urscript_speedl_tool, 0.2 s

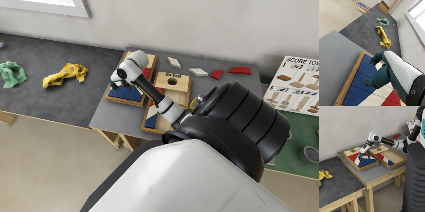R -189 599 443, 0 100 0, -97 0 26, 55, tips 15 12 124, 24 81 126, 6 82 125, -10 40 66, -21 39 60. Base. Head -48 60. Camera 667, 0 87 49, 100 0 0

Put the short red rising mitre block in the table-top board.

speedl(in_tool([-0.140, -0.191, -0.004, 0.00, 0.02, 1.45]), a=5)
rq_move(110)
set_thumb([0.000, 0.000, 0.000])
set_index([0.000, 0.000, 0.000])
set_middle([0.000, 0.000, 0.000])
set_ring([0.000, 0.000, 0.000])
set_little([0.000, 0.000, 0.000])
set_base([0.000, 0.000, 0.00])
set_head([0.00, 0.00])
